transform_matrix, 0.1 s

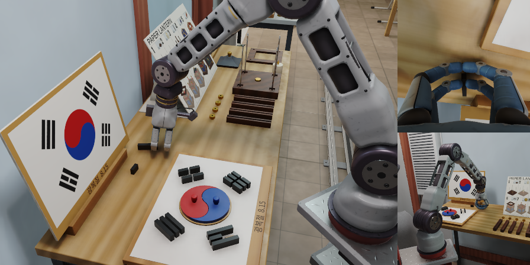R 668 -457 15, 13 -8 -99, 50 87 0, 0, tips 18 -8 130, 18 5 130, -18 10 131, -18 -10 130. Base. Camera 1004 362 666, -41 -72 -57, -87 49 0
matrix: -0.859 0.495 0.133 0.668 0.489 0.869 -0.080 -0.457 -0.155 -0.003 -0.988 0.015; gripper: 0.000; thumb: 0.018 -0.008 0.130; index: 0.018 0.005 0.130; middle: -0.018 0.010 0.131; ring: -0.018 -0.010 0.130
base: 0.000 0.000 0.000

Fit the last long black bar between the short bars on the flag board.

matrix: -0.866 0.480 0.138 0.667 0.475 0.877 -0.070 -0.450 -0.155 0.005 -0.988 0.034; thumb: 0.018 -0.006 0.130; index: 0.018 0.003 0.129; middle: -0.018 0.007 0.129; ring: -0.018 -0.008 0.129
